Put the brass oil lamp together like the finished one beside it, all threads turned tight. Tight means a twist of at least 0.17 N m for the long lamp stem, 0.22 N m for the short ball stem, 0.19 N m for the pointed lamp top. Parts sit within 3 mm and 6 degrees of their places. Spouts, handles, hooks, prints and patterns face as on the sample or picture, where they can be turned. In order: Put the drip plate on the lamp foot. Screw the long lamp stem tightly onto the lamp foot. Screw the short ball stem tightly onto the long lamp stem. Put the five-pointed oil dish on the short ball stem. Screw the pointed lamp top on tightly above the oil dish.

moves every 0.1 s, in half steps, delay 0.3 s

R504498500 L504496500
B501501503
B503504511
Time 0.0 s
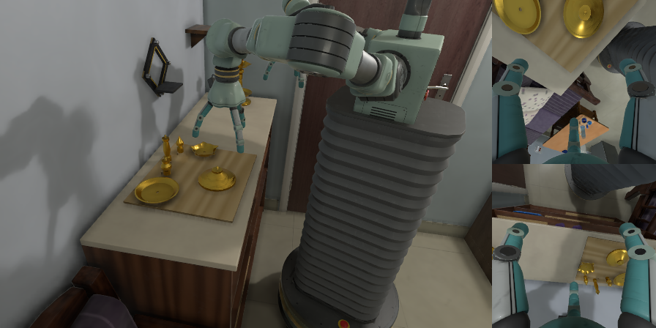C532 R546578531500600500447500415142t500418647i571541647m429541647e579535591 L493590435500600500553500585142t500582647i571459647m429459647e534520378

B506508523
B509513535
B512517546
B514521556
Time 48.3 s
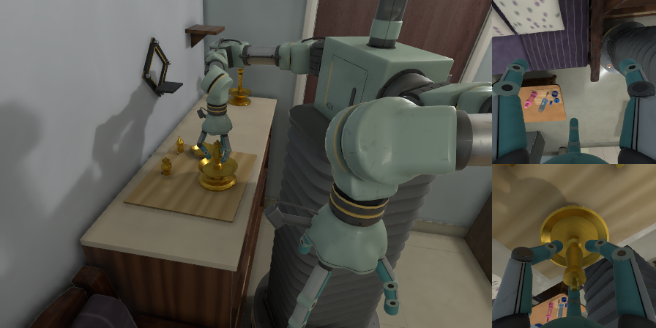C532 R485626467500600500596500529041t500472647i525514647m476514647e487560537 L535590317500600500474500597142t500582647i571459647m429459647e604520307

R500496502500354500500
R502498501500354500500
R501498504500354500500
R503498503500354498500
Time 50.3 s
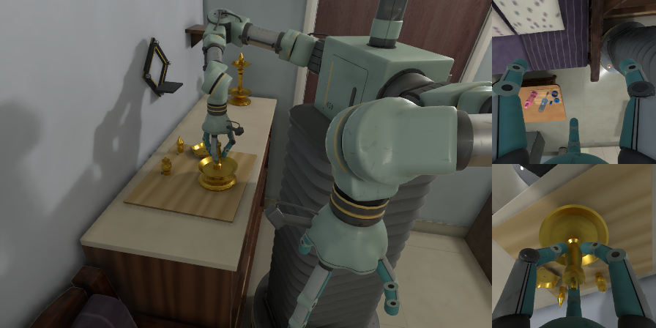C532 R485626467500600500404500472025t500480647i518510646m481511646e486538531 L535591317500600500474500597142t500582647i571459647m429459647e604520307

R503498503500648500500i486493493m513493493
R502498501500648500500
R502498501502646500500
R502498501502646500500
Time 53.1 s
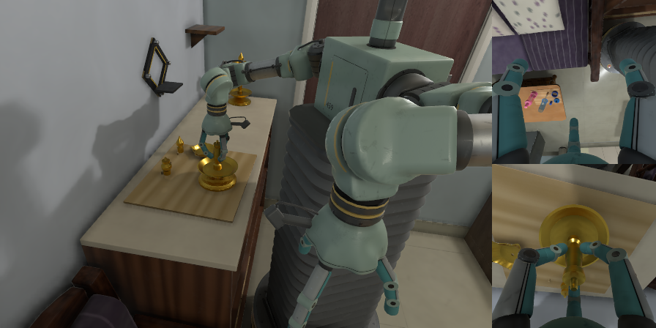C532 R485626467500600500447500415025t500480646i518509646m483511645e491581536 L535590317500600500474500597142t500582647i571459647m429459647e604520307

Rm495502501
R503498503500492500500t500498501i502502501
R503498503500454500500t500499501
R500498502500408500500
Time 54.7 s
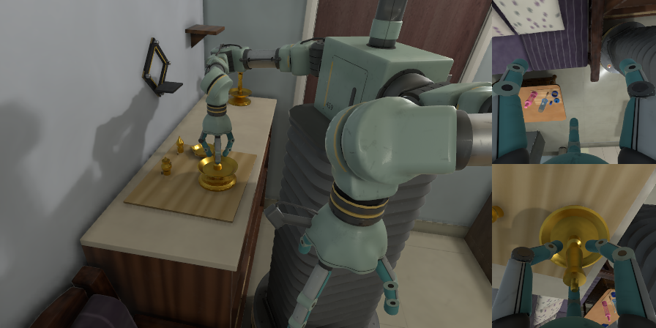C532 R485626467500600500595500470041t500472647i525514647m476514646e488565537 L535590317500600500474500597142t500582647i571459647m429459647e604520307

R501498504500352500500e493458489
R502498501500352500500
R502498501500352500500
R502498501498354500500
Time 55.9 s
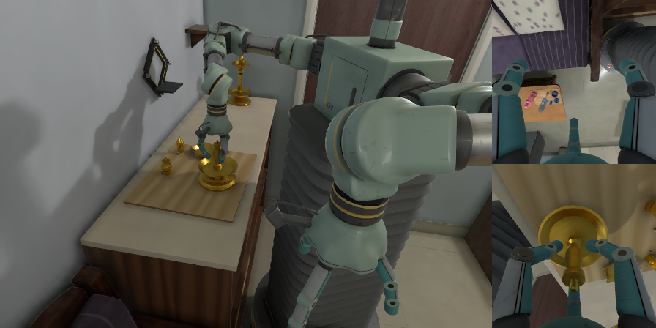C532 R485626467500600500441500581041t500472647i525514647m476514646e486546534 L535590317500600500474500597142t500582647i571459647m429459647e604520307

R501498504500352498500t500511500i489494500m509495501
R502498501500360498500t500508500i492496500m507496500
R502498501500400500500t500505498i494497497m506497497
R500498502498456500500t500509496i490494495m510494495
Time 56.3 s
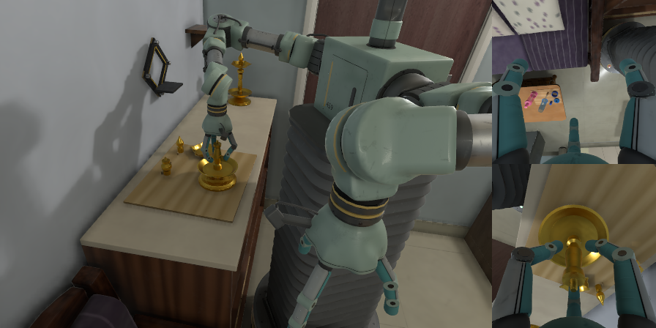C532 R485626467500600500401500511040t500473647i524514647m476514646e485540532 L535591317500600500474500597142t500582647i571459647m429459647e604520307

R500498502498530500500t500513494i485491492m515491492
R500496502500588500500
R501496504500628500500
R501496504500642500500
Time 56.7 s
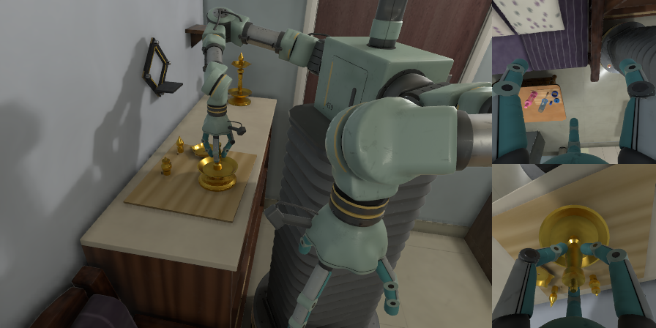C532 R485626467500600500413500451024t500480646i517510646m482510646e485536530 L535591317500600500474500597142t500582647i571459647m429459647e604520307

R501496504500646500500
R502496501500646500500
R502496501500646500500
R502496501500646500500
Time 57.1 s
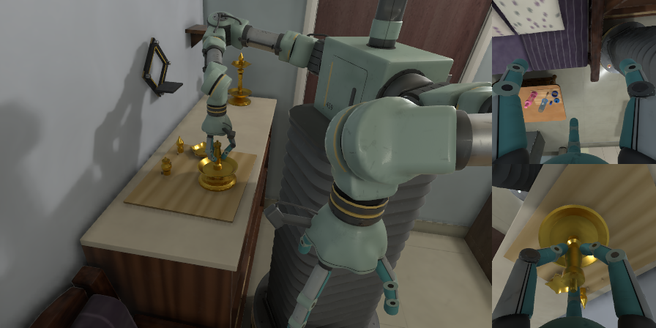C532 R485626467500600500400500507022t500481646i516509646m484510646e486540532 L535590317500600500474500597142t500582647i571459647m429459647e604520307

R502496501502646500500
R502496501502646500500
R502496501502646500500
R502496501500646502500
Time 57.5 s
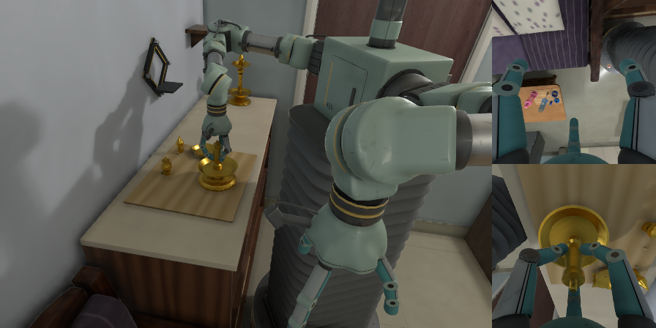C532 R485626467500600500437501578022t500481646i516510646m483510646e486546534 L535590317500600500474500597142t500582647i571459647m429459647e604520307

R502496501500648502500
R502496501500648502500e502532501
R502496501500646500500i487491492m513490492
R502496501500646500500
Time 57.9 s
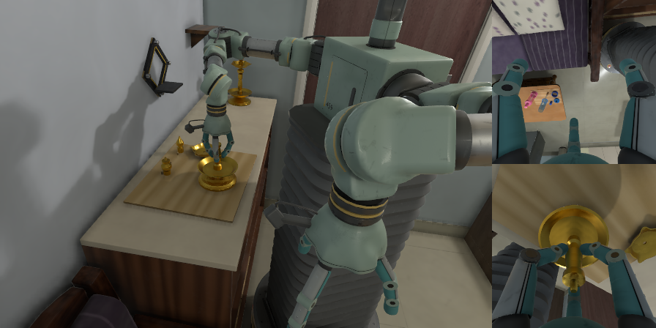C532 R485626467501600500515500599022t500481646i516510646m483510646e486552536 L535590317500600500474500597142t500582647i571459647m429459647e604520307

R502498501500646500500
R502496501500646500500
R500496502500646500500
R500496502500646500500
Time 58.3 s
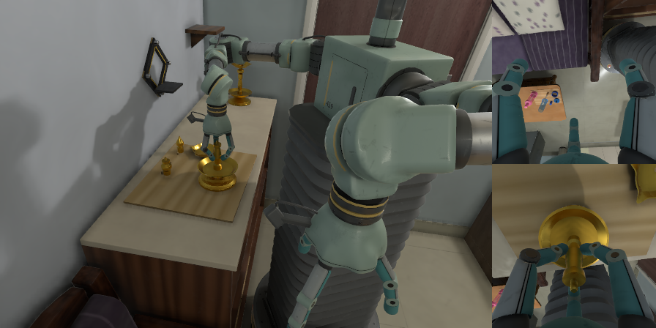C532 R485626467500600500583500556022t500481646i516510646m483510646e487558537 L535590317500600500474500597142t500582647i571459647m429459647e604520307

R500496502500646500500
R500496502500646500500
R500496502500646500500
R500496502500646500500
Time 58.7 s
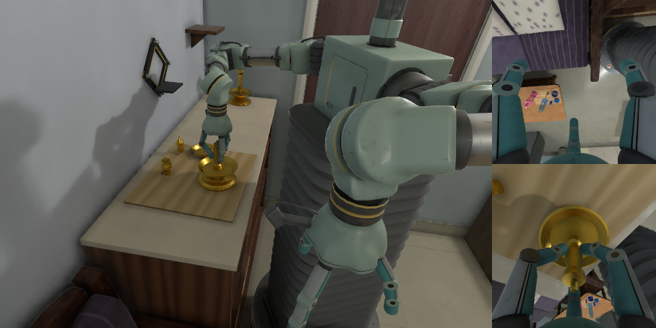C532 R485626467500600500597500477022t500481646i516509646m483510646e488564538 L535591317500600500474500597142t500582647i571459647m429459647e604520307

R500496502500646500500
R500496502500646500500e505534495
R500496502500646500500
R500496502500640500500t500509496i490493495m509493495
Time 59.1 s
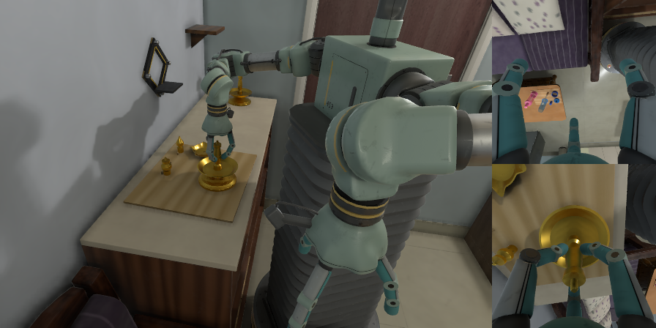C532 R485626467500600500549500413022t500481646i516510646m484510646e490572537 L535590317500600500474500597142t500582647i571459647m429459647e604520307

R500496502500604500500t500503499i496498499m503498499
R500496502500562500500t500499500i500501500m499500500
Rt500498500i501501500m498501500
R502498501500508500500t500497500i502502500m497502500
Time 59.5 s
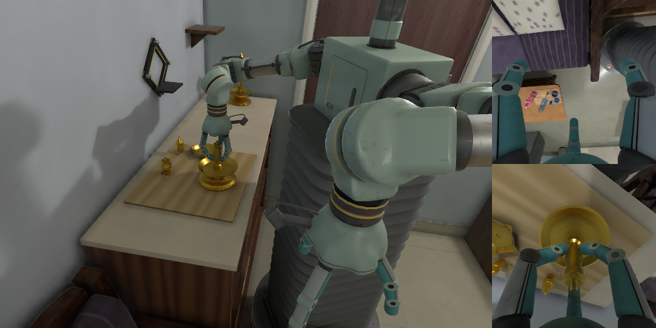C532 R485626467500600500469500405022t500481646i516509646m484510646e491578537 L535591317500600500474500597142t500582647i571459647m429459647e604520307

Rt500497500i503502500m496502500
Rt500494500i506504500m494503501
hold
Rt500496500
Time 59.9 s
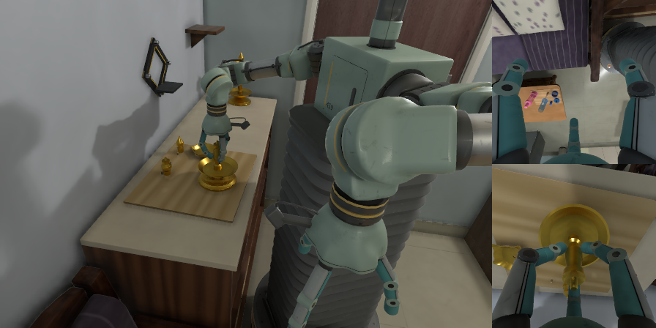C532 R485626467500600500444500417027t500478647i519510646m482511646e491580536 L535590317500600500474500597142t500582647i571459647m429459647e604520307

Rm498501500
R503498503500474500500
R500498502500430500500
R500498502500388500500
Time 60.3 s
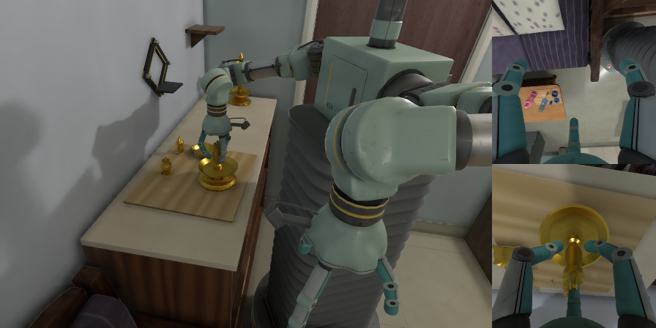C532 R485626467500600500444500417039t500472647i524514646m477514647e491580536 L535591317500600500474500597142t500582647i571459647m429459647e604520307

R500498502500364500500
R503498503500356500500
R503498503498354500500
R503498503498354500500
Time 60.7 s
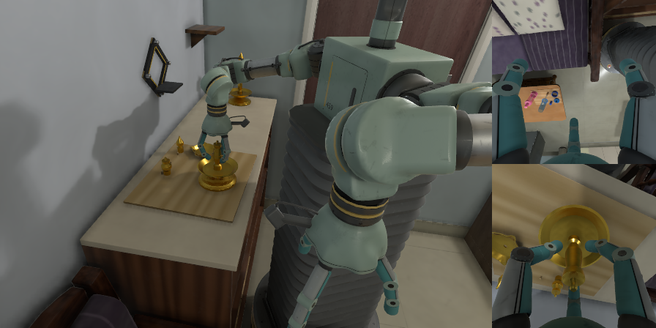C532 R485626467500600500471500404041t500471647i525514646m475514647e490577536 L535590317500600500474500597142t500582647i571459647m429459647e604520307

R500498502498352500500
R500498502500352500500
R500498502500352500500
R502498501500354500500
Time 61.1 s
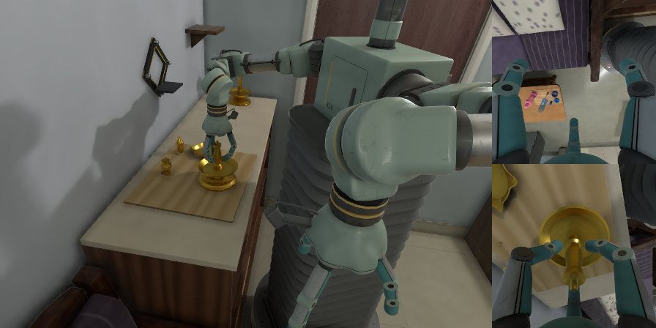C532 R485626467500600500550500413041t500471647i525514646m475514647e489570537 L535591317500600500474500597142t500582647i571459647m429459647e604520307

R502496501500354500500
R502496501500354500500
R500496502498352500500
R503498503498352500500
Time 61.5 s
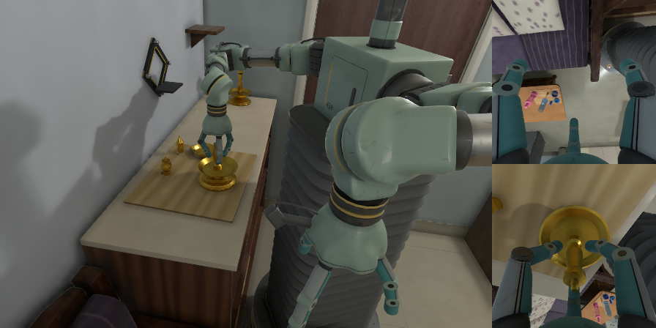C532 R485627467500600500598500479041t500471647i525514646m475514647e488563537 L535590317500600500474500597142t500582647i571459647m429459647e604520307

R503498503498352500500
R503498503500354500500
R500498502500354500500
R500498502500354500500
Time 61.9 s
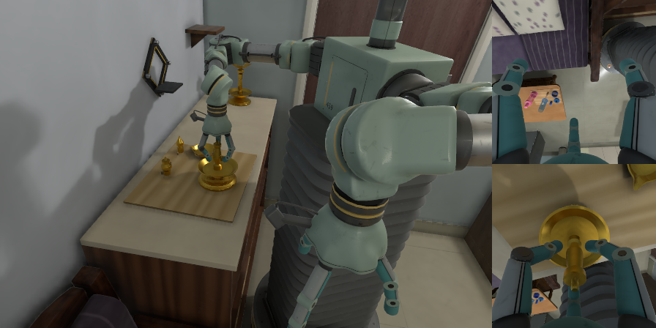C532 R485626467500600500581500558041t500471647i525514646m475514647e487557537 L535591317500600500474500597142t500582647i571459647m429459647e604520307

R500498502500352500500
R502498501500352500500
R502498501500352500500
R502498501500354500500
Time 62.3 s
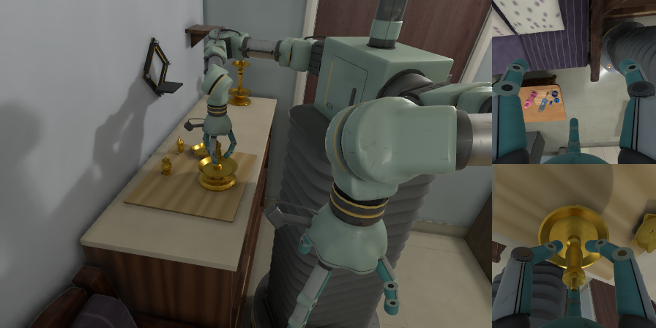C532 R485626467500600500512500599041t500471647i525514646m475514647e486551536 L535590317500600500474500597142t500582647i571459647m429459647e604520307

R501498504500354498500
R501498504500354498500t500509500i493496500m507496500e498460484
R501498504498352499500t500512500i490494500m510494500
R502498501498378500500t500512500i490494500m510494500
